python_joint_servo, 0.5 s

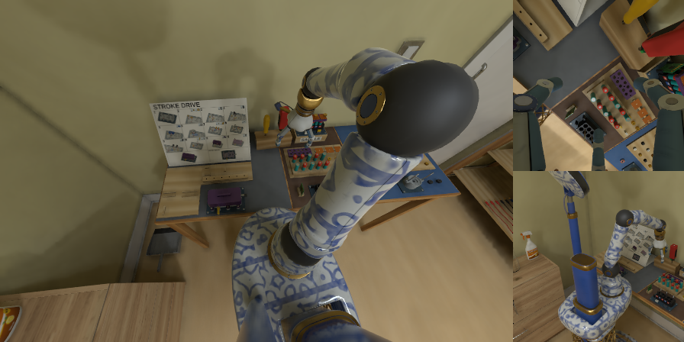R joints 68 10 51 115 -4 50 60, 445 -127 211, 16 3 -99, 25 -97 1, 115, tips 0 -66 147, 56 32 147, -57 33 147. Torso joints 519. Base. Head -14 57. Camera 7 134 720, 52 -13 -84, -25 -97 0
arm.servo_j([1.184, 0.176, 0.888, 2.014, -0.075, 0.868, 1.047])
arm.gripper.move(0.115)
arm.move_thumb(0.000, -0.066, 0.147)
arm.move_index(0.056, 0.032, 0.147)
arm.move_middle(-0.057, 0.033, 0.147)
torso.move(0.519)
base.move(0.000, 0.000, 0.000)
head.move(-0.251, 1.001)

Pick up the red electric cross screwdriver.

arm.servo_j([1.076, 0.458, 0.999, 1.716, -0.405, 1.146, 0.500])
arm.gripper.move(0.081)
arm.move_thumb(0.000, -0.053, 0.147)
arm.move_index(0.038, 0.022, 0.147)
arm.move_middle(-0.038, 0.021, 0.147)
head.move(-0.253, 1.000)
